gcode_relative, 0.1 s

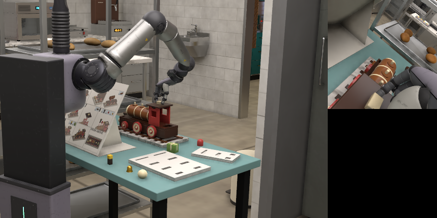R 439 -196 170, -25 5 -97, 24 97 -1, 11, tips 13 22 104, 13 55 105, 5 37 55, -9 35 49. Base. Camera -1357 -1274 615, 84 49 -22, 51 -86 2

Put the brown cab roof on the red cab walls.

G91 G1 X0.2 Y0.0 Z0.3 A0.0 B0.0 C0.0 S13.0
M100 (thumb) 0.0 -2.1 0.0
M100 (index) 0.1 1.8 0.1
